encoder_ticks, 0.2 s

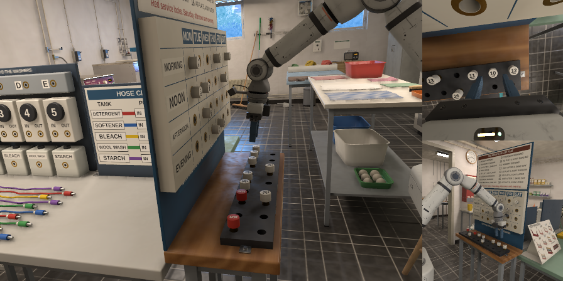R joints 6 30 95 0 48 -11, 643 -64 958, 13 -2 -99, 9 -100 3, 44. Torso joints 462. Camera 400 917 1249, 36 -89 -28, -93 -36 -7
2118,2388,3130,2045,2589,1918,44,462

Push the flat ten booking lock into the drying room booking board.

2124,2438,3079,2054,2659,1895,44,462
